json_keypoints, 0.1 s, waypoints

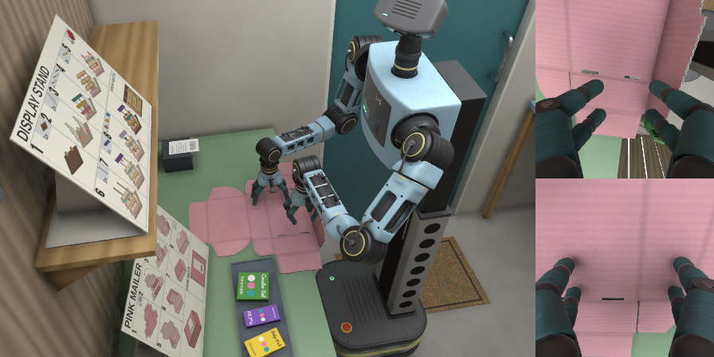R 413 -125 845, 0 0 -100, 100 0 0, 104, tips 19 -61 133, 19 59 133, -19 60 133, -19 -60 133. L 334 44 918, 3 -4 -100, -99 -10 -3, 46, tips 18 33 131, 19 -30 131, -19 -30 131, -19 32 131. Base. Camera 569 1006 2068, -9 -70 -70, -99 15 -2
{"right": {"points": [413.2, -124.3, 965.3, 351.2, -124.5, 845.4, 474.9, -124.8, 845.2], "thumb": [18.7, -60.6, 132.6], "index": [18.6, 59.4, 133.2], "middle": [-18.6, 59.6, 133.1], "ring": [-18.6, -60.5, 133.0]}, "left": {"points": [330.2, 49.2, 1037.7, 301.1, 41.2, 916.9, 366.8, 47.8, 918.7], "thumb": [18.5, 32.7, 131.1], "index": [18.6, -29.6, 130.9], "middle": [-18.6, -29.6, 130.9], "ring": [-18.6, 32.1, 131.3]}, "base": [0.0, 0.0, 0.000]}

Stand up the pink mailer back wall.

{"right": {"points": [367.2, -124.4, 972.1, 306.8, -125.4, 852.1, 428.0, -124.1, 852.2], "thumb": [18.7, -58.1, 131.1], "index": [18.6, 57.8, 131.5], "middle": [-18.6, 58.2, 131.5], "ring": [-18.6, -57.6, 131.4]}, "left": {"points": [388.5, 101.4, 1044.1, 344.1, 57.5, 933.8, 414.5, 97.2, 920.1], "thumb": [18.5, 38.0, 131.0], "index": [18.6, -39.4, 130.9], "middle": [-18.6, -39.4, 130.9], "ring": [-18.6, 39.1, 131.3]}, "base": [-0.2, -0.4, -0.001]}
